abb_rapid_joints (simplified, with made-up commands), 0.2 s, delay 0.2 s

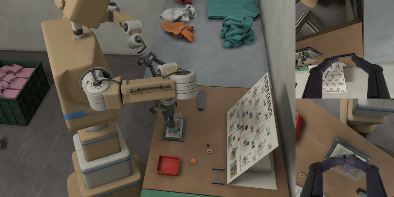R joints 96 21 -114 116 -68 -6 91, 317 -176 56, 0 0 -100, -2 100 0, 0, tips 0 -6 129, 0 6 129. L joints 71 43 -87 123 -48 -36 15, 409 112 107, 46 -46 -76, 71 71 0, 35, tips 0 26 146, 0 -25 147. Torso joints 495. Base. Camera -67 -1200 1196, 21 72 -66, 94 -33 -7
T_ROB_R: MoveAbsJ [95.9,21.3,-114.0,115.5,-67.7,-5.8,90.9], v10, fine, tool0;
T_ROB_R: g_MoveTo 0.0;
T_ROB_R: Set_thumb [0.0,-6.0,128.6];
T_ROB_R: Set_index [0.0,5.7,129.4];
T_ROB_L: MoveAbsJ [71.3,42.9,-86.8,122.9,-48.0,-35.8,14.8], v10, fine, tool0;
T_ROB_L: g_MoveTo 34.6;
T_ROB_L: Set_thumb [0.0,25.9,146.0];
T_ROB_L: Set_index [0.0,-25.3,146.9];
Set_torso [495.5];
Set_base [0.0,0.0,0.0];

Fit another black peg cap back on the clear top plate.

T_ROB_R: MoveAbsJ [96.3,21.4,-113.8,116.0,-67.9,-5.6,90.7], v10, fine, tool0;
T_ROB_R: g_MoveTo 0.6;
T_ROB_R: Set_thumb [0.0,1.7,124.7];
T_ROB_R: Set_index [0.0,-7.2,121.8];
T_ROB_L: MoveAbsJ [71.3,43.0,-86.8,123.1,-48.1,-36.0,15.0], v10, fine, tool0;
T_ROB_L: g_MoveTo 34.4;
T_ROB_L: Set_thumb [0.0,26.0,145.9];
T_ROB_L: Set_index [0.0,-25.4,146.8];
Set_base [0.2,0.0,0.0];
